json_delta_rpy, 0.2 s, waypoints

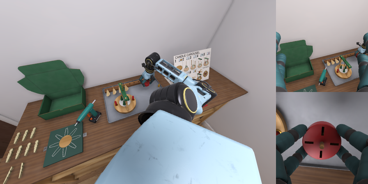R 277 -573 153, 17 -12 -98, -56 -83 1, 39, tips 19 -28 131, 19 27 131, -19 28 131, -19 -28 131. L 350 135 685, 47 -88 -7, -88 -47 -1, 112, tips 19 66 131, 19 -66 131, -19 -66 131, -19 66 131. Base. Head -63 49. Camera 88 -70 655, 30 -58 -76, -89 -46 0

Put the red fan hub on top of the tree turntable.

{"right": {"position": {"x": 16.0, "y": 17.1, "z": 17.2}, "rotation": {"roll": 0.1, "pitch": 0.0, "yaw": 12.5}, "grip": 0.22, "thumb": {"thumb_x": -0.2, "thumb_y": 7.0, "thumb_z": -1.2}, "index": {"index_x": 0.0, "index_y": -11.4, "index_z": -2.2}, "middle": {"middle_x": 0.0, "middle_y": -12.4, "middle_z": -2.6}, "ring": {"ring_x": 0.0, "ring_y": 12.2, "ring_z": -2.5}}, "left": {"position": {"x": -0.1, "y": 0.0, "z": 0.0}, "rotation": {"roll": 0.0, "pitch": -0.1, "yaw": 0.0}}}
